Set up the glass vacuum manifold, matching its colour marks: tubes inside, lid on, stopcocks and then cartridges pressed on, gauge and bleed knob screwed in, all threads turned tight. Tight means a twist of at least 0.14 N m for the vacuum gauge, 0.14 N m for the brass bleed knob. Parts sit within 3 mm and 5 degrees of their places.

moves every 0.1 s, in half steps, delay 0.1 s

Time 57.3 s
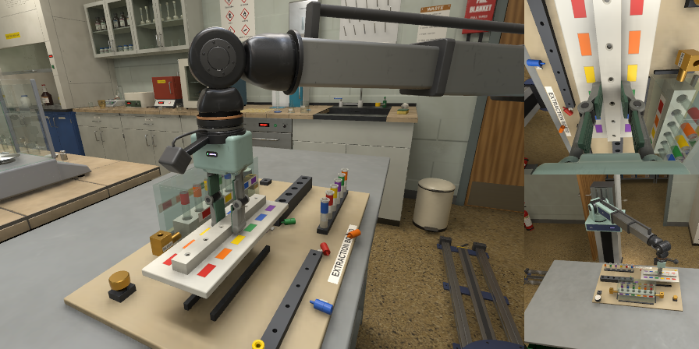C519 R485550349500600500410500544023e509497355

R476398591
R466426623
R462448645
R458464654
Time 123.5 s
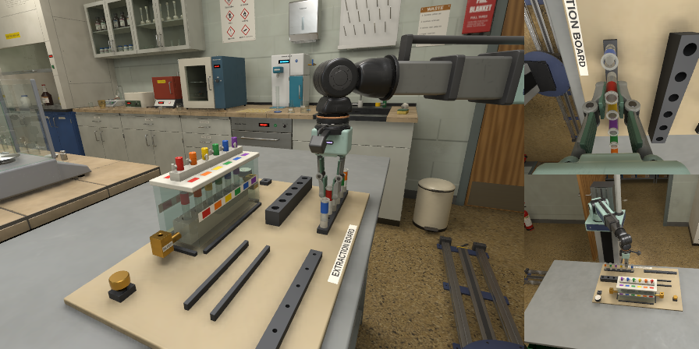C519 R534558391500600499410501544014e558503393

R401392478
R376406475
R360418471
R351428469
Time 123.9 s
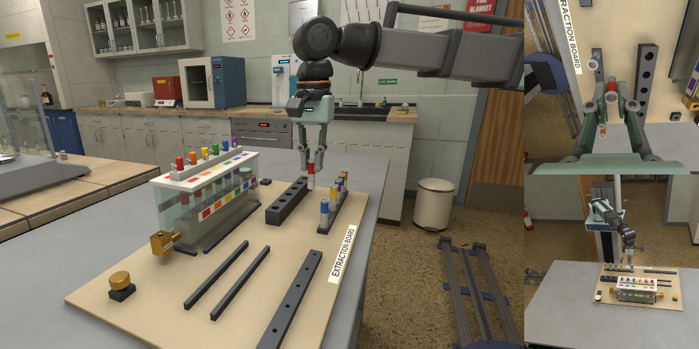C519 R521542389500600499410501544014e545488391

R349432467
R347434468
R347434468500502500500
R349434467
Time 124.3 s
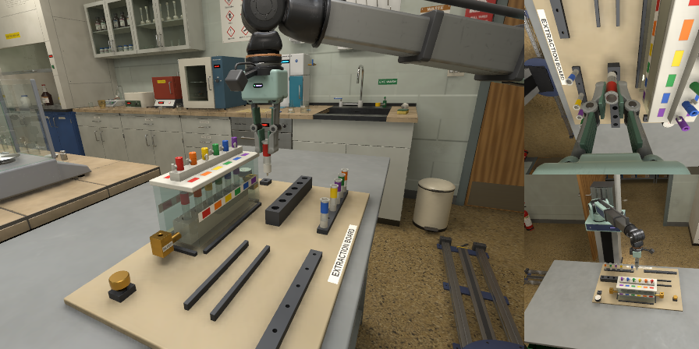C519 R498531384501600499410501544014e522478386

R349436467
R359444469
R375450473
R404466480
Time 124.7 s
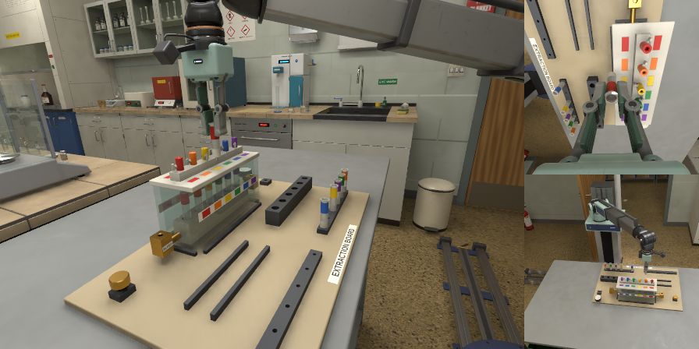C519 R474521378501600499411501545014e498469381

R432478485
R461490492
hold
hold
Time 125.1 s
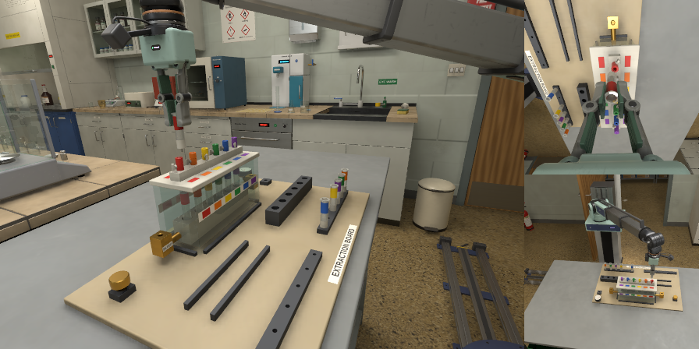C519 R461516376501600499411501545014e485465379

hold
hold
R498506499
R498510499
R498516499
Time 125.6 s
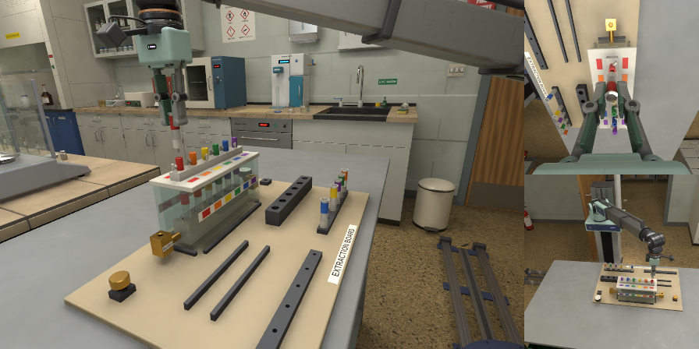C519 R460516375501600499411501545014e485465378

R498518501
R500522500
R500524500
R500528500
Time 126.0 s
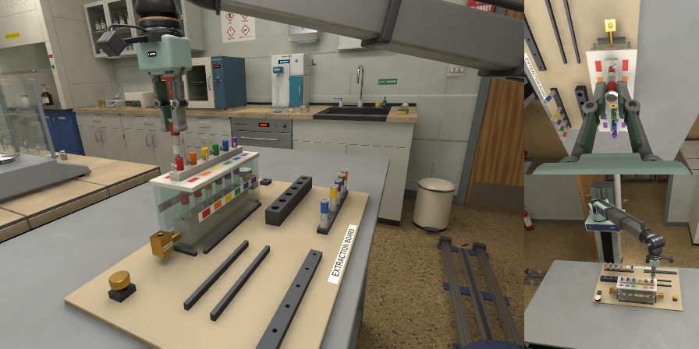C519 R460519375501600499411501545014e484467378

R500534500
R498536499
R498534499
hold
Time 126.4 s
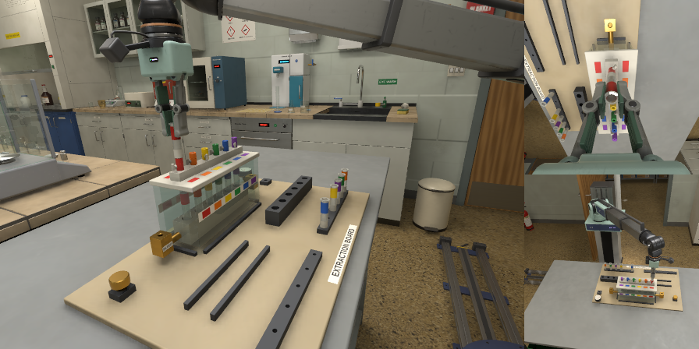C519 R460521375500600499411500545014e484469378

hold
R498518499
R498510499
R498506499
R499504498
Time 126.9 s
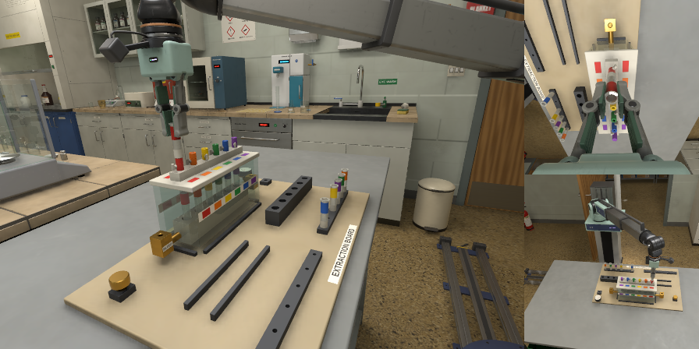C519 R460521375500600499411501545014e484469378

hold
hold
R499502498500500500511
hold
hold
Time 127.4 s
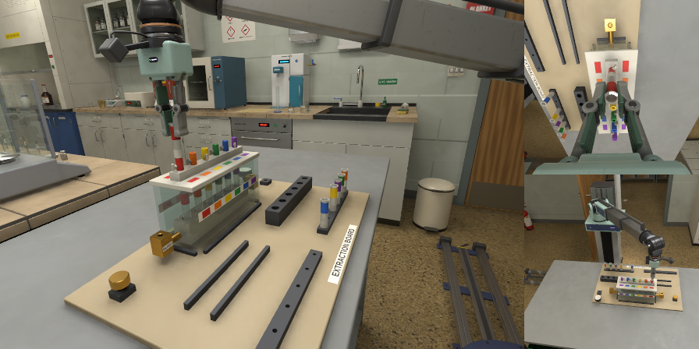C519 R460521375500600499411501545015e484469378

R500502500
R500498500
R498486501
R498468501
R500438500
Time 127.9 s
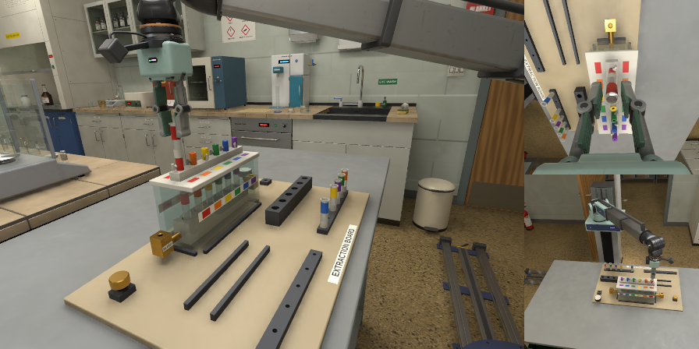C519 R460521375500600499411501545025e484469378

R502418501
R511418501
R525436502
R551474505
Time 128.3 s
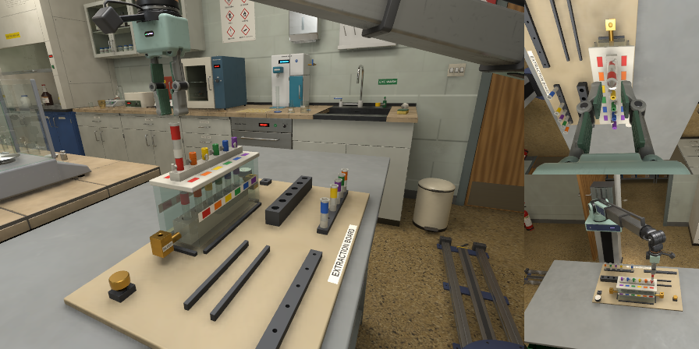C519 R461510375500600499411501545025e484459378

R576512507500500500504
R601548508
R618572510
R629584512
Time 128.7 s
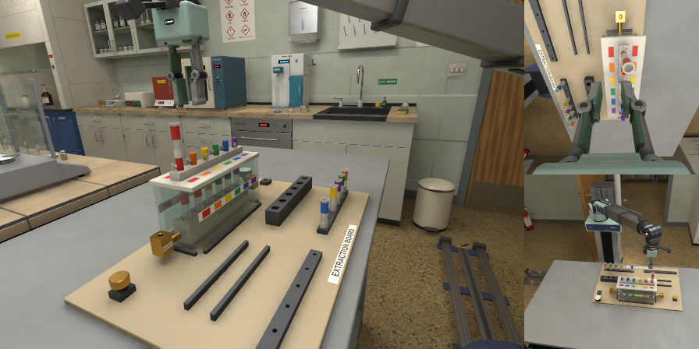C519 R470509376500600499411500545029e494458379

R634586512
R634588512
R634590512500498500500
R634590512
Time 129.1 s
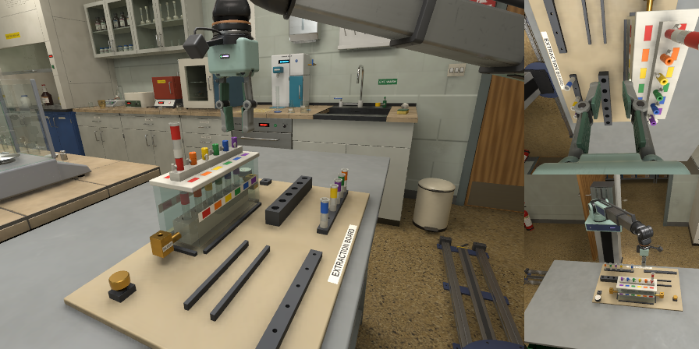C519 R490522378500600499411500545029e515470381

R634588512
R634590512
R629588512
R614588509
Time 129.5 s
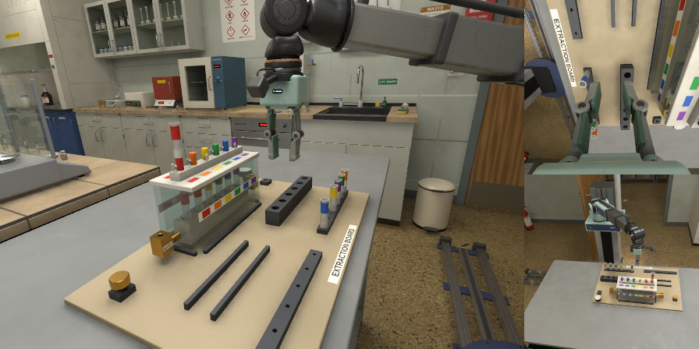C519 R511536380500600499410500544029e536483383

R593584509
R561570505
R536556503
R517548502
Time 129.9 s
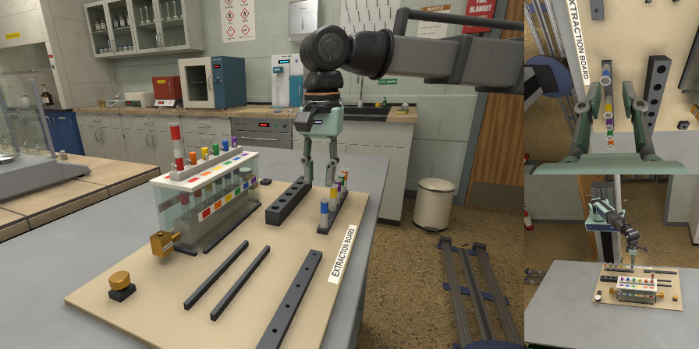C519 R527550382500600499410500544029e552495385

R506546500
R502546499
R500546500
R500538500
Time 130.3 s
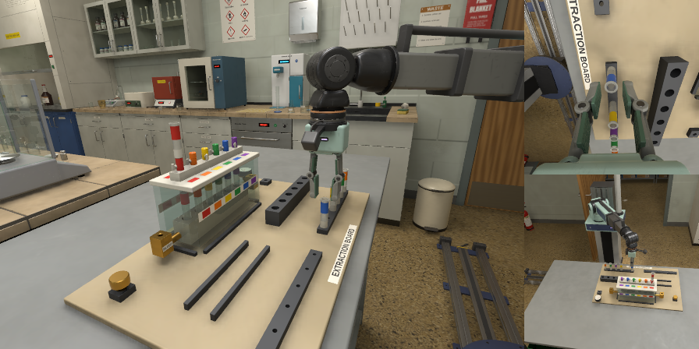C519 R529557382500600499410500544029e554501385

R500530500501500502470
hold
hold
hold
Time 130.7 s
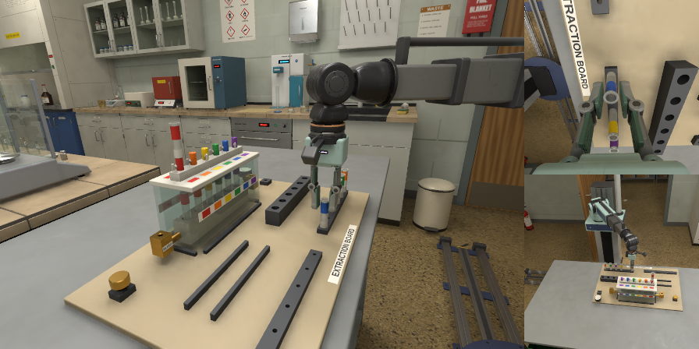C519 R529562382500600500410500544015e554506385

hold
hold
R500486500
R496466501
R484430508
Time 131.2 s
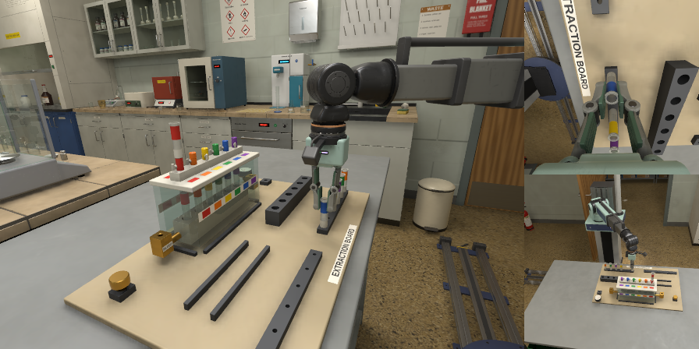C519 R529562382499600500410500544014e554506385

R466400519
R438384533
R415380545
R397386556
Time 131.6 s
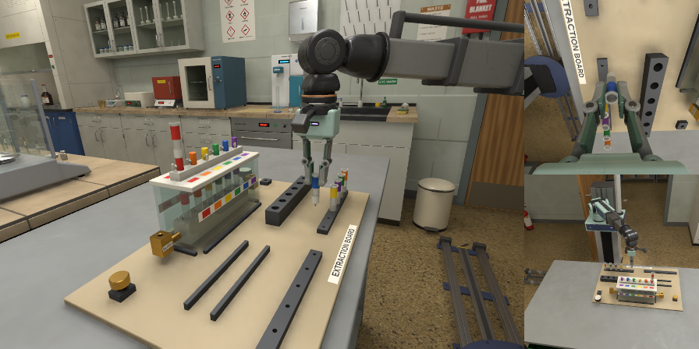C519 R523547385499600500410500544014e550495387

R384394564
R379402565
R375408568
R371412569
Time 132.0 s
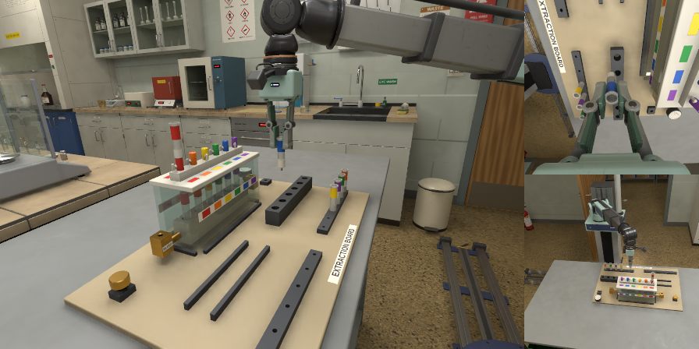C519 R506530394500600499410500544014e533480394

R372418571502502499500
R380430565
R395448557
R422472541
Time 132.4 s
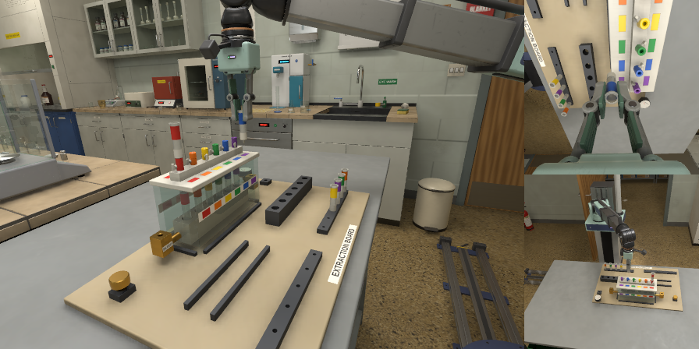C519 R486518405500600500411500545014e513468403

R447492528
R471502516
hold
hold
